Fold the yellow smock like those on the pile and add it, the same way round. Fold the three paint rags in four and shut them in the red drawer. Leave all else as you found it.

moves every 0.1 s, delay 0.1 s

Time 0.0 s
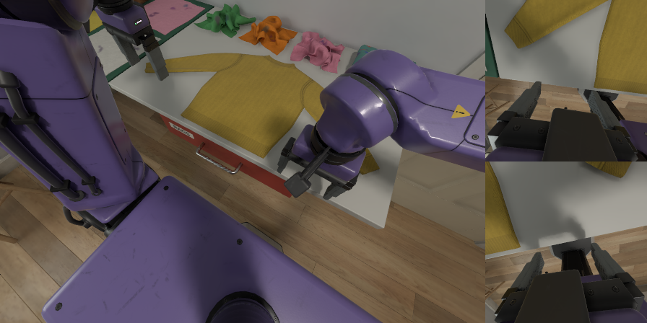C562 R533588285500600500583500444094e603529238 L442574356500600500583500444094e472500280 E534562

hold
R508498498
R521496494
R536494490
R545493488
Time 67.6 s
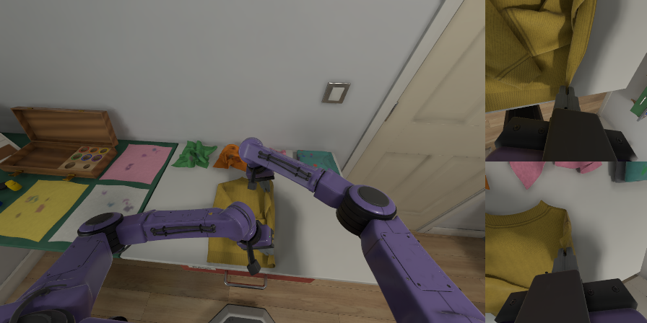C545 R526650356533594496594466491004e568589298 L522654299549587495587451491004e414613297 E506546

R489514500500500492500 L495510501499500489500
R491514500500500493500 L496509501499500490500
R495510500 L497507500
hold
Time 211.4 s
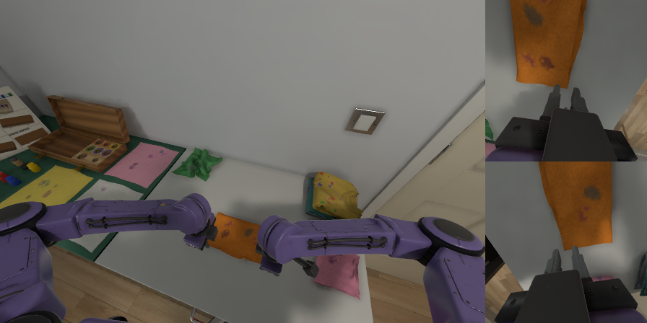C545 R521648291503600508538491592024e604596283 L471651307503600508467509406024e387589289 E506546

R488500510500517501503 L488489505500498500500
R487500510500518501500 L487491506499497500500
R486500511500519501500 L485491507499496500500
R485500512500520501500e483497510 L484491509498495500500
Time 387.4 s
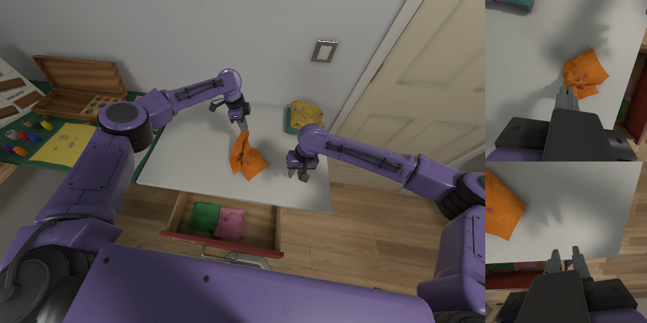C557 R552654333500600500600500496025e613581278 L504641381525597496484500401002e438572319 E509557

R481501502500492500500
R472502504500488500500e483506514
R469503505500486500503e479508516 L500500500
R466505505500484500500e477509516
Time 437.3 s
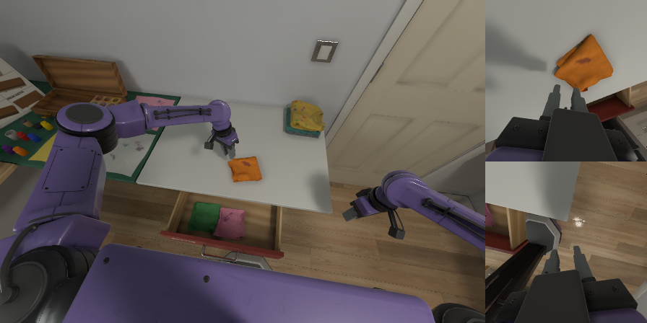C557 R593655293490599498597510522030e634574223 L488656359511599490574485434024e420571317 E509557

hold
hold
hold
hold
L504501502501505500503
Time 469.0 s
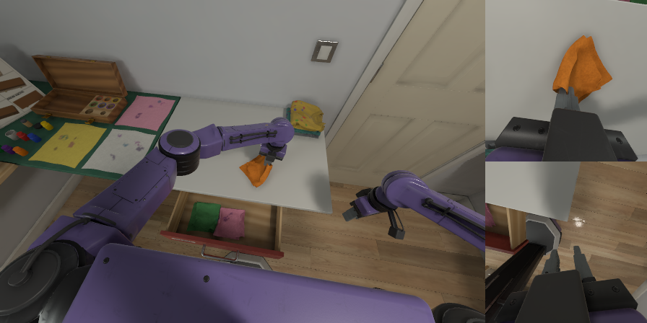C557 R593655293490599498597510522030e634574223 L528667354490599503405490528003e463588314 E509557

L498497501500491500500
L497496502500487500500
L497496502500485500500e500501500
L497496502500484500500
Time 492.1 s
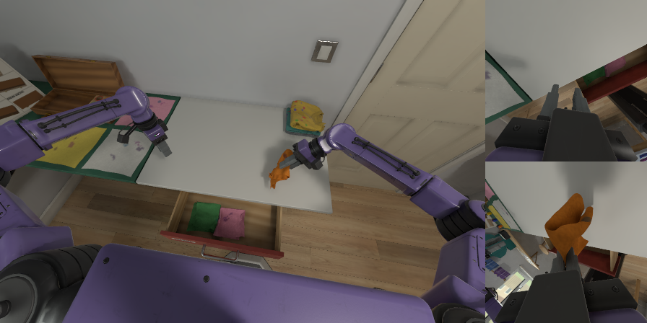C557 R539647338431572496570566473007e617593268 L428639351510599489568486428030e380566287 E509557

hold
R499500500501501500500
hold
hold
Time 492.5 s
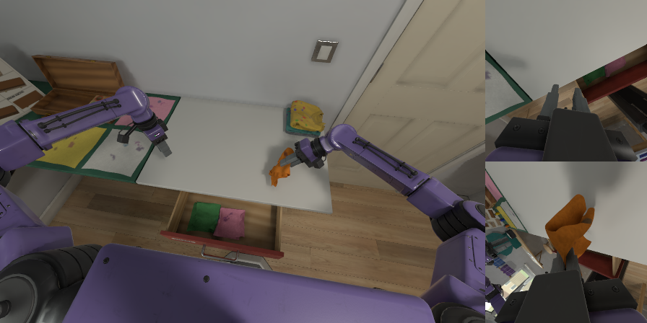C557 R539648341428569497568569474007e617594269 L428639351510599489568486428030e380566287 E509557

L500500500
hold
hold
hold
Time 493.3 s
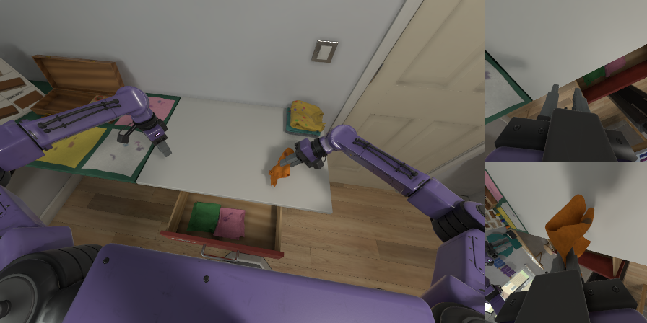C557 R539648341428570498567569474007e617594268 L428639351510599489568486428030e380566287 E509557

hold
R500500499499499496500
R500501498498497492500
R500501497497496487500
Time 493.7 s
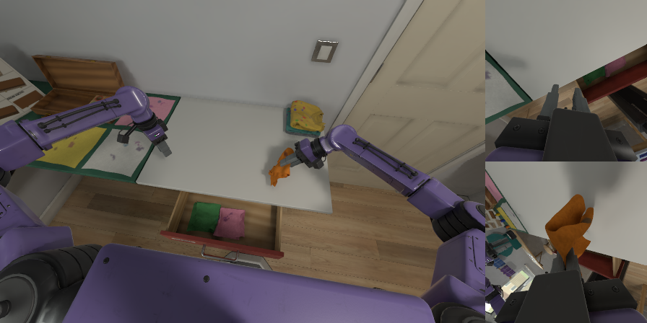C557 R539648341429570498568568473007e617594269 L428639351510599489568486428030e380566287 E509557

R501502497496496485500
R502502497496496482500e490488516
R502503497496496481500
R502502497496496481500
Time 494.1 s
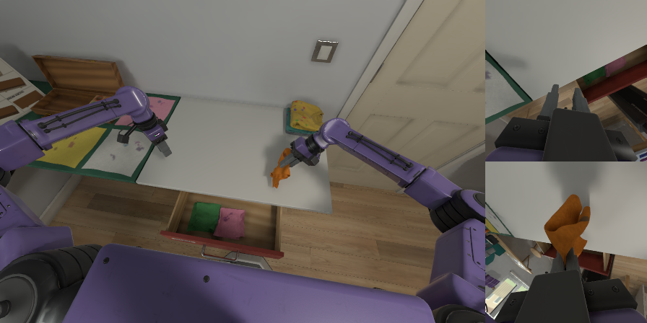C557 R540649339443582491581553474007e614590274 L428639351510599489568486428030e380566287 E509557

R503502497496496481500
R503501497496495481500
R503501498496496482500e483490517
R502500498497496484500
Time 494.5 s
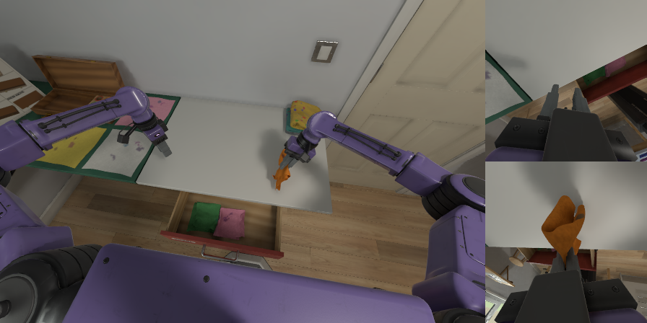C557 R541650338465592484592531477007e609585281 L428639351510599489568486428030e380566287 E509557

R502500498497497487500
R501500498498498492500
R501500499499499496500
hold
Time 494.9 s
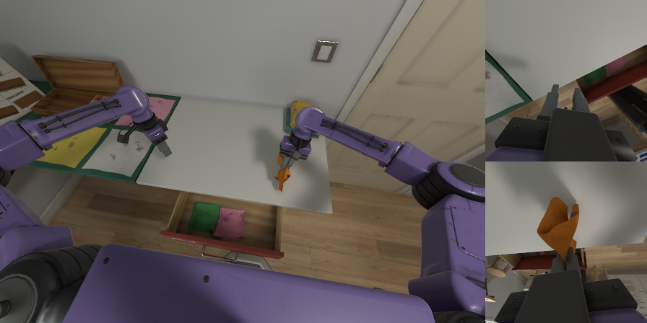C557 R541650338481596479597514480007e604582285 L428639351510599489568486428030e380566287 E509557

hold
hold
hold
hold
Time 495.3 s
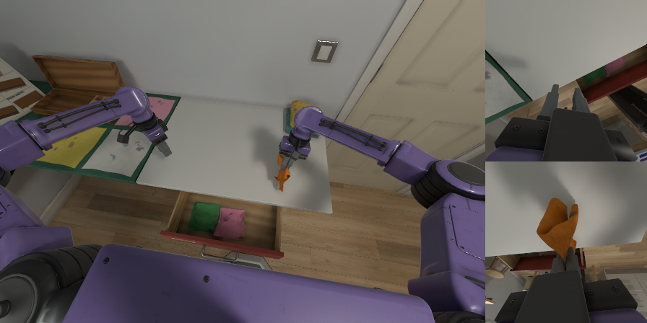C557 R541650338482596479597513480007e604581286 L428639351510599489568486428030e380566287 E509557

hold
hold
hold
hold
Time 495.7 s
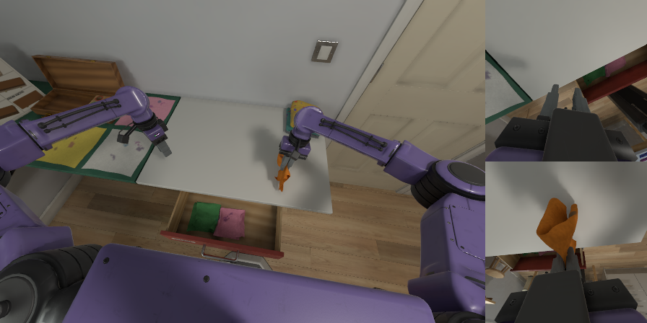C557 R541650338482596479597513480007e604581286 L428639351510599489568486428030e380566287 E509557

hold
hold
hold
hold
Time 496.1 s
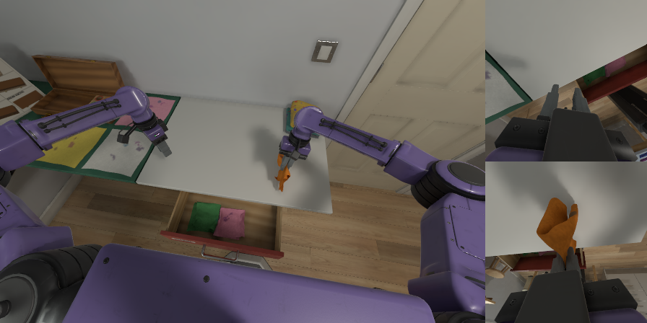C557 R541650338482596479597513480007e604581286 L428639351510599489568486428030e380566287 E509557

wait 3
R494507501501500500500
R489514502502500500500
R483521503503500499500
R480523504
R477525504e481514508
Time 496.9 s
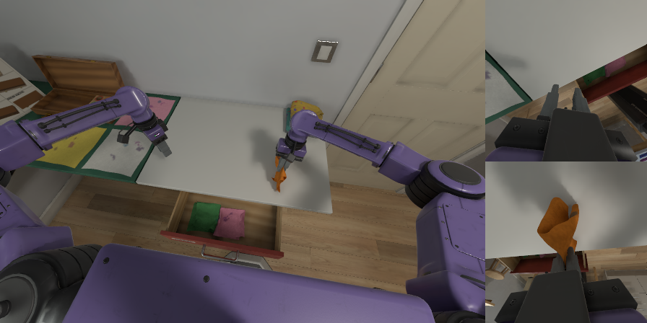C557 R538654338483596480597514480007e601583287 L428639351510599489568486428030e380566287 E509557

R475526505501500500500e478517508
R474525505e476517508
R473525506502500499500
R473522505
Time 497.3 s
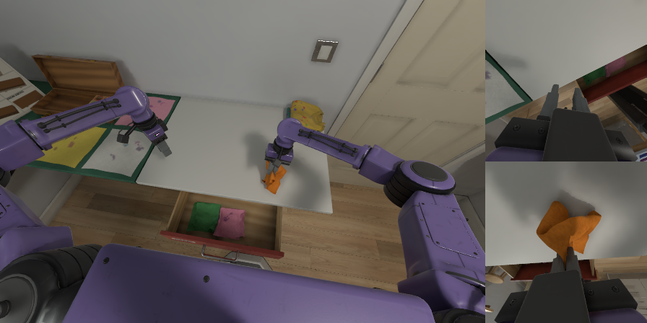C557 R529663340483597481597513480007e593589290 L428639351510599489568486428030e380566287 E509557

R473520505503499498500
R476516505503499498500
R479513504502500498511
R486507503
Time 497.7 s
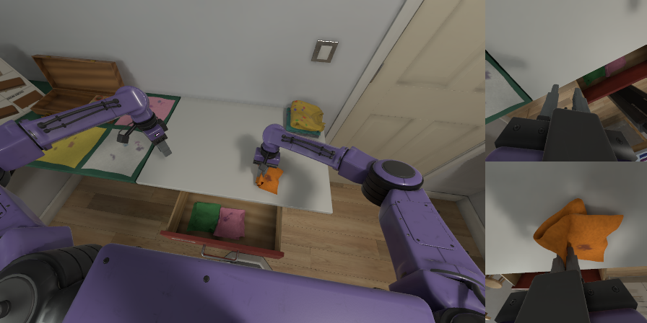C557 R519671342485598483598511481007e583592293 L428639351510599489568486428030e380566287 E509557

R491503502501500499515e490504501
R492500502e491505501
R488499502501500499500e488502502
R484499503501499495500e477498505
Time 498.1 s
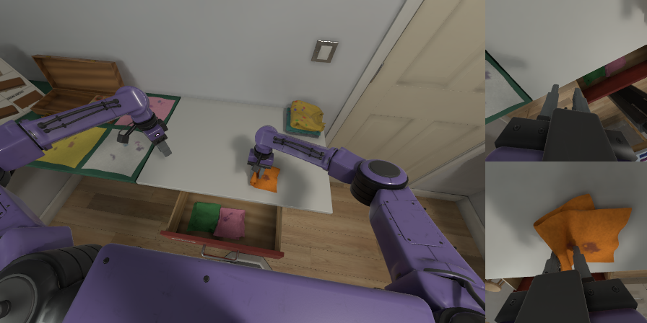C557 R515673343487598484598510481028e578594294 L428639351510599489568486428030e380566287 E509557

R480499504502499490500e466494507
R480497504503498485500e458493507
R482493504504498483500
R486483503503498486500
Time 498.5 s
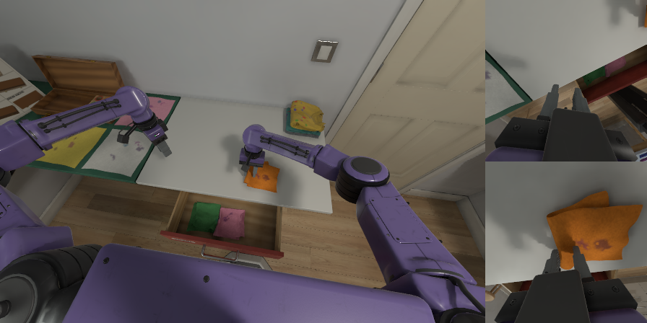C557 R508673345498599486599500483028e567592296 L428639351510599489568486428030e380566287 E509557

R491473502503499491500
R499468501503500497500
R509469500504500502500e526482504
R527475498505500506500e553486499
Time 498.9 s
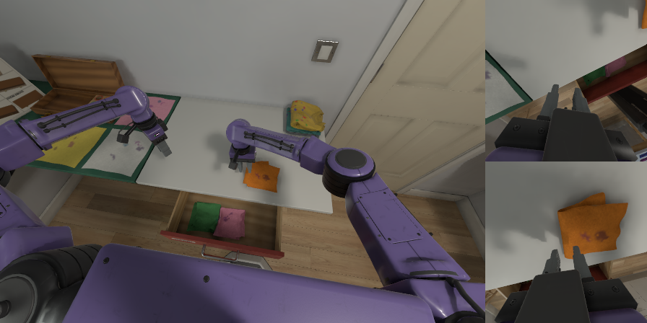C557 R505664345511599490598487484028e560586298 L428639351510599489568486428030e380566287 E509557

R542482495507500508500e568489494
R550490492506500507500e569493488
R548497491504500506500e559497484
R543505491e546501483
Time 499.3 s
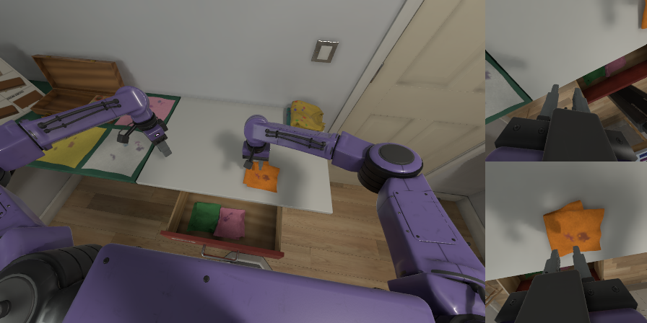C557 R517657344503600498599497484028e581582296 L428639351510599489568486428030e380566287 E509557

R537511492e535504484
R532515493500500500500
R527516494
R518511496
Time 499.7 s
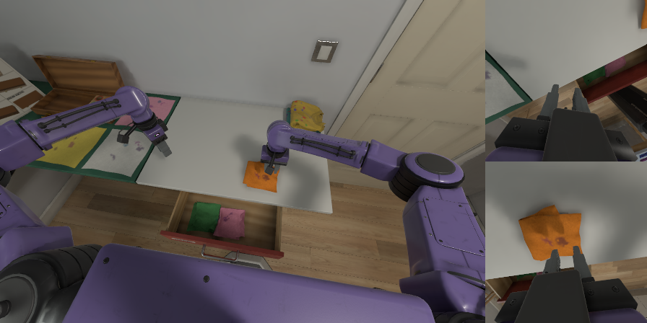C557 R530659341500600500599500484028e595583291 L428639351510599489568486428030e380566287 E509557

R509505498
hold
hold
hold
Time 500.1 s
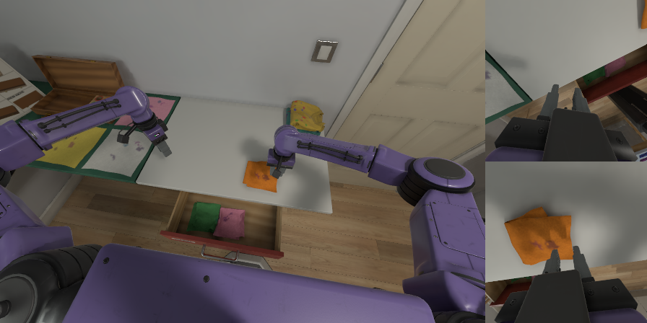C557 R536663340500600500599500484028e598583289 L428639351510599489568486428030e379566287 E509557

R502510500500501499500
R504520499500503499500
R505530498499504498500e495516499
R504533499499504498500e493518499
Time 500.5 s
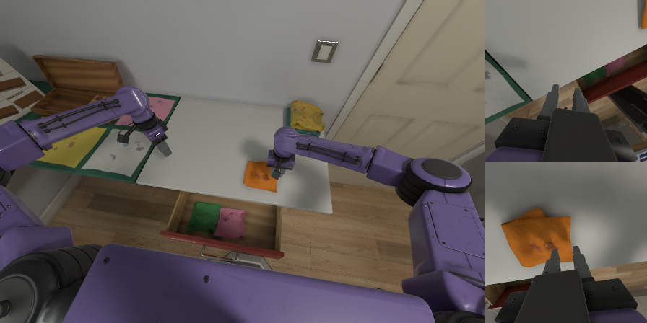C557 R537666340501600500598499482028e597584289 L428639351510599489568486428030e380566287 E509557

R503533499e492518499
R501528500e493514499
R500518499
R501510499
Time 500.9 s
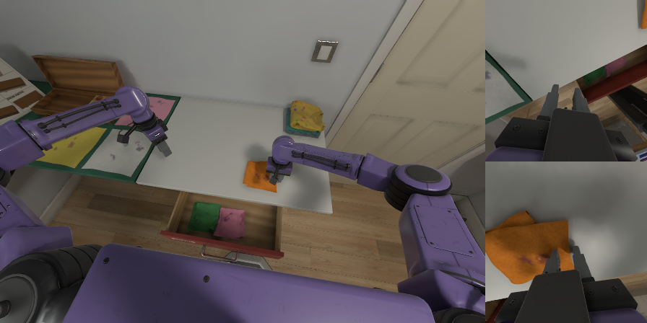C557 R538677340502600499598497479028e595591289 L428639351510599489568486428030e380566287 E509557

hold
hold
R500507499
R500507499500500499496
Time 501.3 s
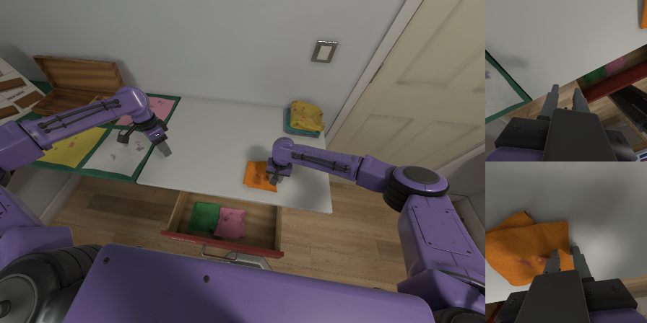C557 R538678340502600500598498479027e595591289 L428639351510599490568486428030e380566287 E509557

R499506499
R500506500500500499496
R499506500
R500506499499500499493
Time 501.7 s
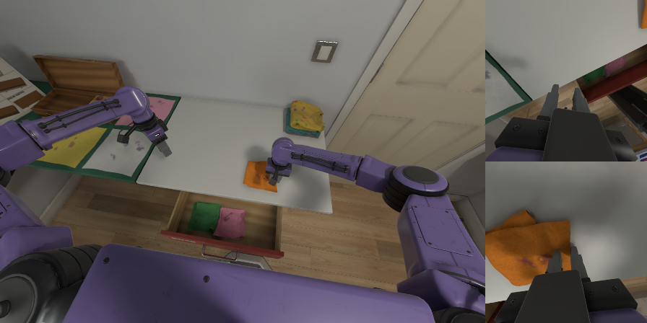C557 R537678340502600500598498479020e595591289 L428639351510599490568486428030e380566287 E509557

R499506500
R500506499499500499497
R499506500
R499506499500500499496
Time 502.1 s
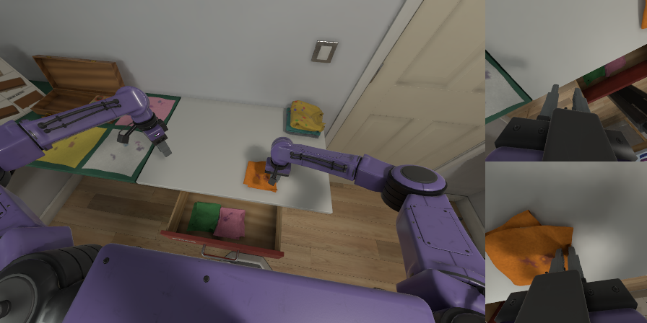C557 R536678341502600500598498478011e594591290 L428639351510599490568486428030e380566287 E509557

hold
R500506499500500499497
R499506500
hold
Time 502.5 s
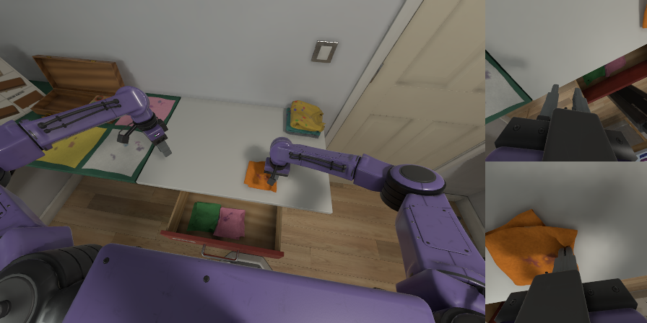C557 R536678341502600500598498478002e593591290 L428639351510599490568486428030e380566287 E509557

hold
hold
hold
R500502499500500501500
R500498499500500503514
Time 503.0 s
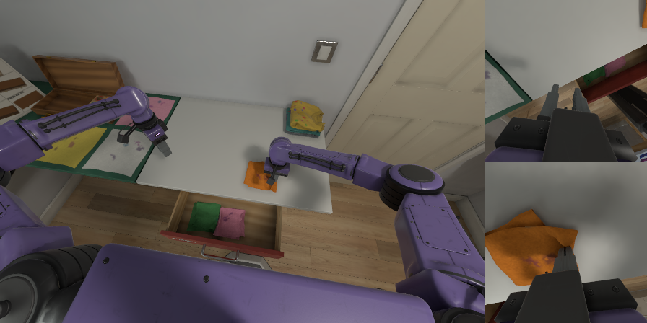C557 R536678341503600500598498479002e593591290 L428639351510599490568486428030e380566287 E509557

R503496499500500504500
R506495499501500505514
R508495499501500505500
R510497499501500506500
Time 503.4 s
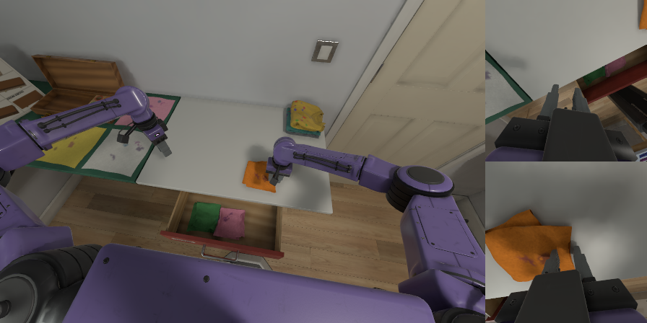C557 R537677340497600501598503479030e596590288 L428639351510599489568486428030e380566287 E509557

R510498499501500506500
R509499499501500505500e514503490
R504497501501500503500e508503494
R499497501500500501503
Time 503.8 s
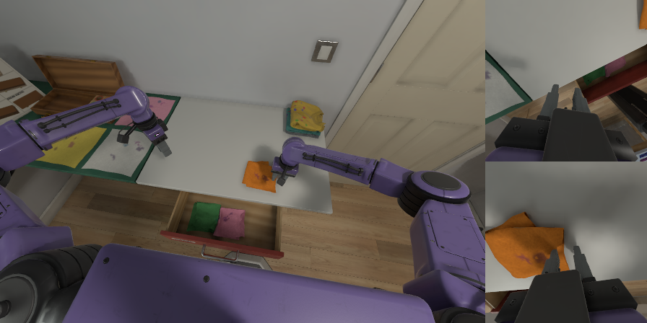C557 R540676339491600502597510479030e601590285 L428639351510599489568486428030e380566287 E509557

R497497501
R498498501500500500500
hold
R500500500
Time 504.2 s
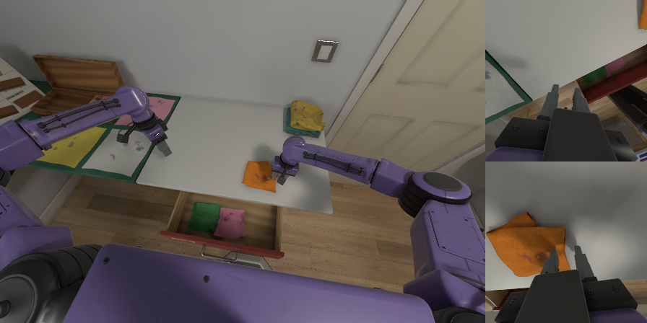C557 R540675340490599502597510479033e602591285 L428639351510599489568486428030e380566287 E509557

hold
hold
hold
R495502501500500502497
R492505501501500503500
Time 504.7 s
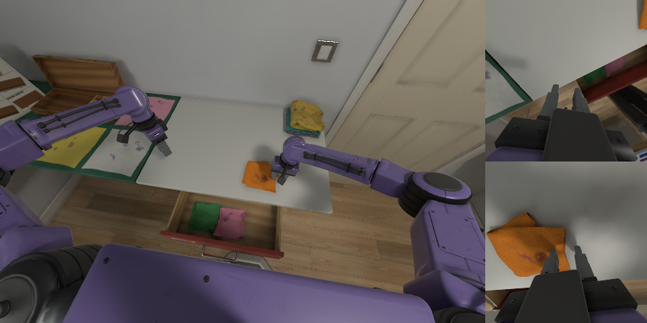C557 R539675340490599502597510479033e602591285 L428639351510599489568486428030e380566287 E509557

R492508501
R496509501
R499508501
R500506500
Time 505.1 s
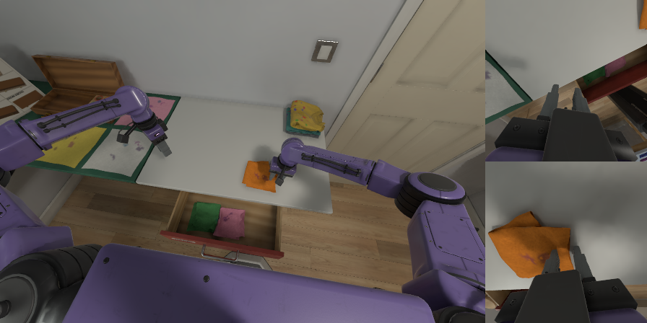C557 R537677340487599503597513479030e601592285 L428639351510599489568486428030e380566287 E509557

R500504500
hold
hold
R499504500500500501495
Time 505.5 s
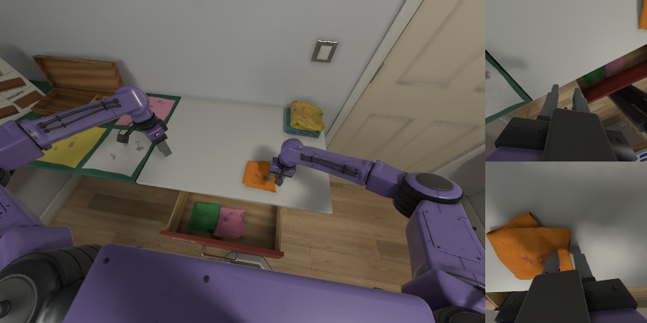C557 R537678341488599503597513479030e600592286 L428639351510599490568486428030e380566287 E509557

R498504500500500502500
R496504500500500503496
R495504501
R495504501501500503492
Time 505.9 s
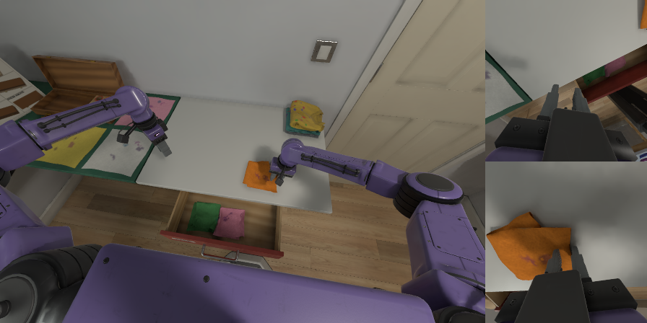C557 R537678341487599503597513479022e600592286 L428639351510599490568486428030e379566287 E509557

R494504501
R495504501501500503497
R495504501500500504500
R495504501500500504496
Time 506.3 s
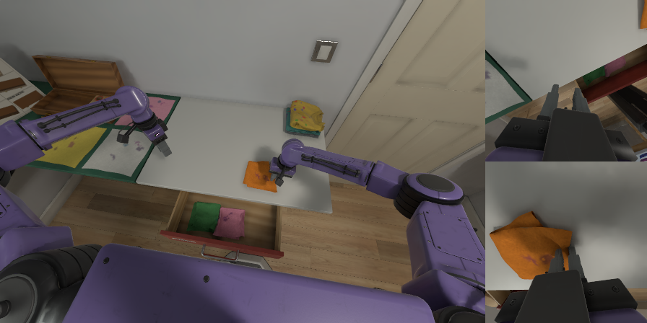C557 R536678341485599504597515479014e600593285 L428639351510599490568486428030e379566287 E509557

R495505501501500504500
R495505501501500504497
hold
R497505501500500502497
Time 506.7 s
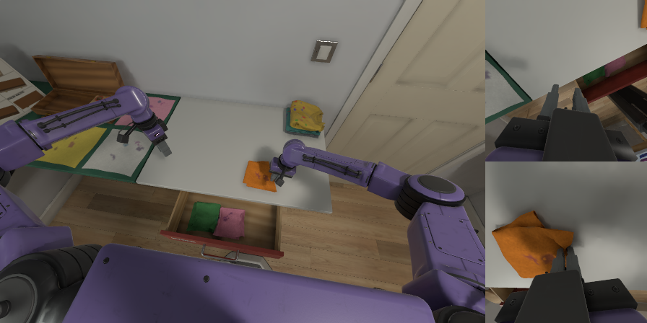C557 R536678341482598504596519479007e601593285 L428638351510599490568486428030e379566288 E509557

hold
hold
hold
hold
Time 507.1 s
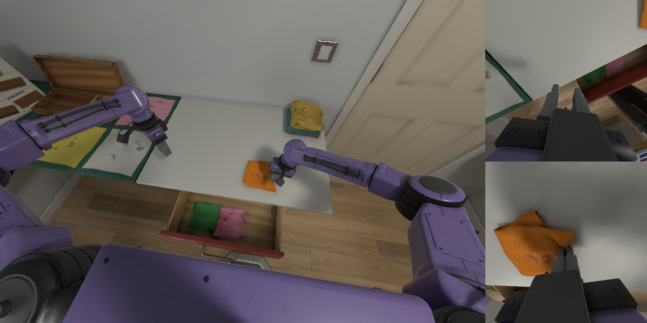C557 R535678341480598504596521479005e602593284 L428639351510599490568486428030e380566287 E509557

hold
hold
hold
R499496501500500499500e499501500
R497487501500500498500e500496501
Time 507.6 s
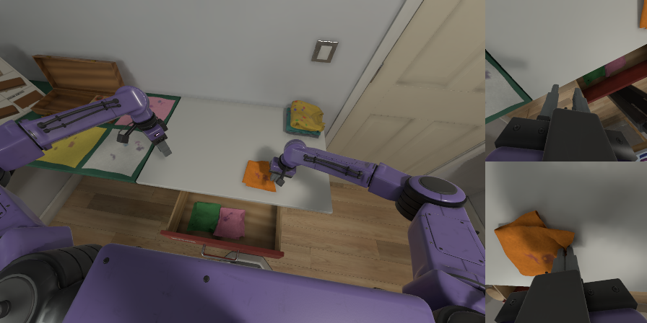C557 R535678341479598504595521479005e602593284 L428639351510599490568486428030e380566287 E509557

R495478501500500497500e499490504
R492472502500500497500e497487507
R489467502499500497500
R486467502499499497500
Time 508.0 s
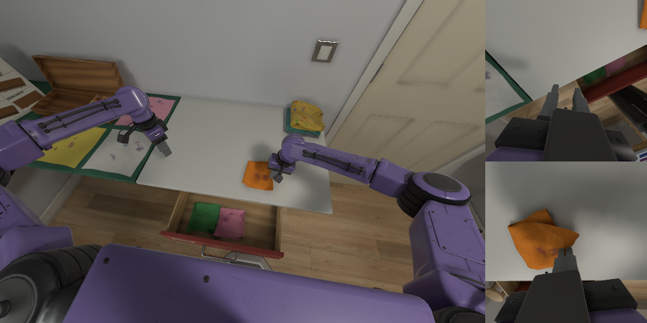C557 R533670341482598504596518479003e602591284 L428639351510599489568486428030e380566287 E509557

R482466504499499497500
R478467505499499497500
R475466506499499497500e479484515
R474465505499499497500e477484515
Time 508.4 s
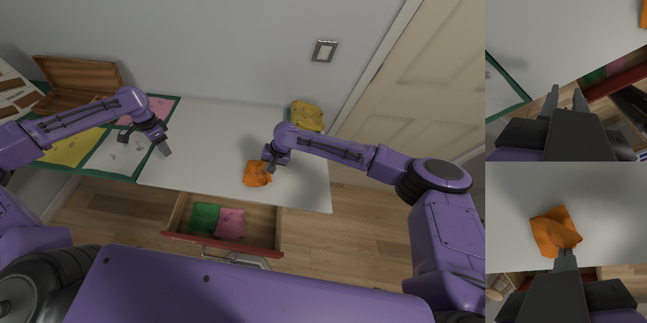C557 R526658343486599503597514480003e598584289 L428639351510599489568486428030e380566287 E509557

R476463505500499497500e480483512
R480461504e482480511
R483459503500499499500e486479508
R486457501e491478505
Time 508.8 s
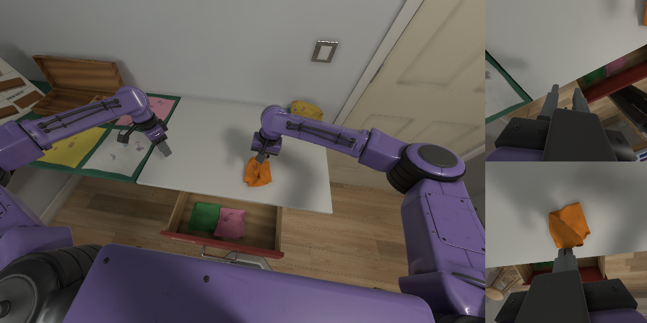C557 R518644345490599502598511481003e591578294 L428639351510599489568486428030e380566287 E509557

R489457500500499500500e493479504
R492458499500499500500e495479502 Le499503499
R495461497e500480499
R498463495500499501500e504481497
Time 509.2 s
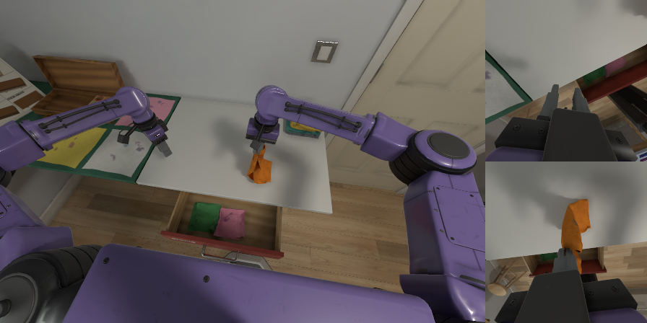C557 R514628345489599502598511482003e588570295 L428639351510599489568486428030e380566287 E509557

R501466492500499502500e507483496
R503469490e510484494
R504472489500499502500e510486494
R504475489e508488495
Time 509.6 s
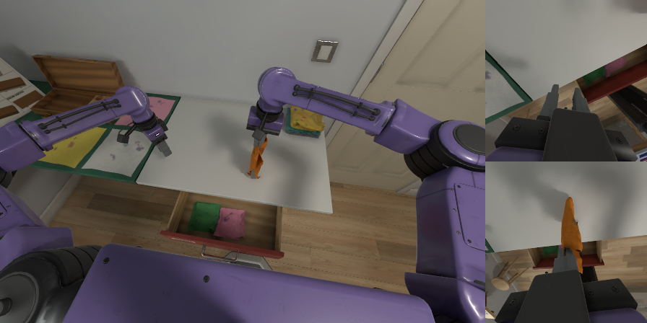C557 R514616342488599503598513483003e590563294 L428639351510599489568486428030e380567287 E509557

R503484492
hold
hold
hold
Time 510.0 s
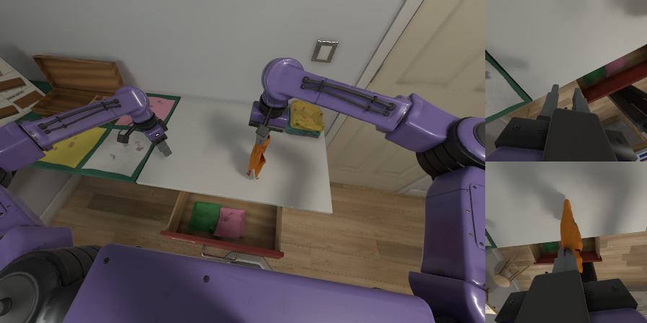C557 R515610339487599503598514484003e592560292 L428639351510599489568486428030e380567287 E509557

hold
hold
hold
hold
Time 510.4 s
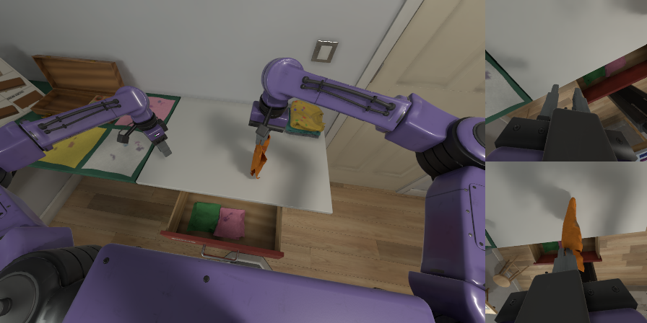C557 R515610339487599502598514484003e592560292 L428639351510599489568486428030e380567287 E509557

hold
hold
hold
hold
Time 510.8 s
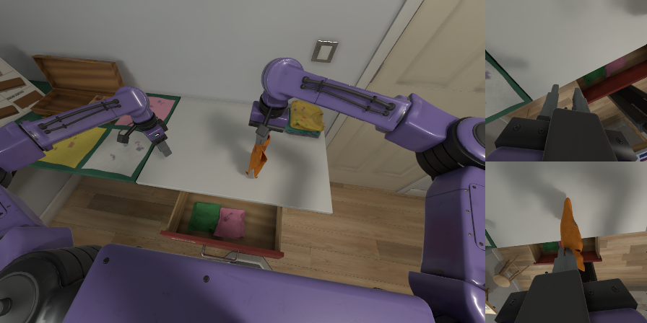C557 R515610339487599502598514484003e592560292 L428639351510599489568486428030e380567287 E509557

hold
hold
hold
hold
